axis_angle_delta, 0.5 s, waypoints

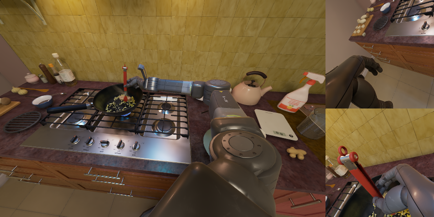R 664 -364 187, 68 64 -37, 67 -74 -5, 6, tips 13 35 124, 23 55 125, 7 57 124, -10 43 56, -22 42 51. L 384 292 224, 0 0 -100, -100 0 0, 68, tips 15 -5 125, 24 -88 125, 7 -89 126, -10 -41 66, -22 -39 59. Base. Head -46 42. Camera 50 -60 568, 52 -53 -67, -72 -70 0

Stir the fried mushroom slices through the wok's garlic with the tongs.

right position: -4.4 -2.0 0.3; rotation: 0.10 -0.05 0.99 0.1; gripper: 0.0; thumb: 0.2 1.5 -0.5; index: -0.1 -0.7 -0.2; middle: -0.1 -0.6 -0.2; ring: 0.0 0.0 0.0; little: 0.0 0.0 0.0
left position: 0.0 -0.1 0.0; rotation: -0.45 0.89 0.02 0.1; gripper: 6.8; thumb: 0.0 0.0 0.0; index: 0.0 0.0 0.0; middle: 0.0 -0.1 0.0; ring: 0.0 -0.1 0.0; little: 0.0 0.0 -0.1
base: 0.0 0.0 0.0
